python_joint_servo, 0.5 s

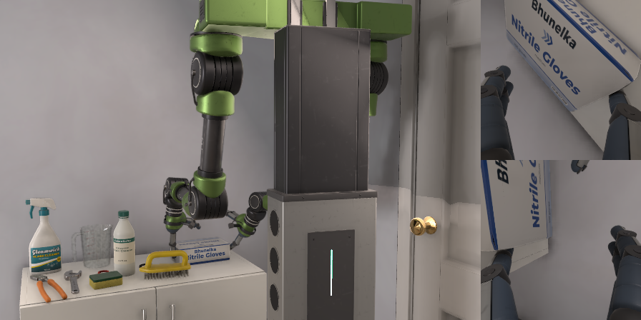R joints -27 6 81 4 -56 -3, 617 72 106, 82 48 -31, 29 11 95, 126, tips 0 -76 145, 12 74 147, -12 74 147. L joints 7 7 89 -6 -89 -55, 593 237 85, 52 -38 -76, -44 64 -62, 126, tips 0 76 146, 12 -74 147, -12 -74 147. Torso joints 723. Camera -1190 502 524, 96 -26 -7, -26 -96 0
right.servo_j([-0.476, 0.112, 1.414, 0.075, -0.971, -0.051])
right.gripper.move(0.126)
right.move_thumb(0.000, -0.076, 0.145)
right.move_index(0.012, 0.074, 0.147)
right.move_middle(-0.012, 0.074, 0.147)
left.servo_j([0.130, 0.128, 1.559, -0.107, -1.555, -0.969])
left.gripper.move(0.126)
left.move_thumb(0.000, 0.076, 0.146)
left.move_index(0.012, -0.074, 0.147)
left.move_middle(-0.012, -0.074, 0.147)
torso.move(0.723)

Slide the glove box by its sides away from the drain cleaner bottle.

right.servo_j([-0.454, -0.008, 1.547, 0.107, -0.982, -0.076])
right.move_thumb(0.000, -0.077, 0.145)
left.servo_j([0.079, 0.030, 1.670, -0.086, -1.575, -0.916])
left.gripper.move(0.117)
left.move_thumb(0.000, 0.065, 0.149)
